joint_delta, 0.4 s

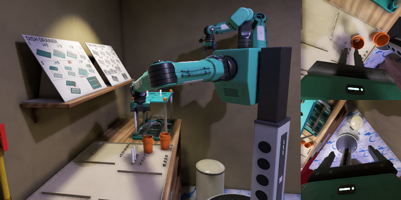R joints 162 37 -131 120 -39 79 -123, 399 -178 525, 0 0 -100, 0 -100 0, 110. L joints 78 94 -93 120 83 -77 -12, 394 506 187, 0 0 -100, -63 -78 0, 22. Torso joints 700. Base. Camera -530 1232 546, 74 -64 -19, -66 -75 -4

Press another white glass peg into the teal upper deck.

R499500499501499499500500 L476563424435489603388500 T501 B500500500
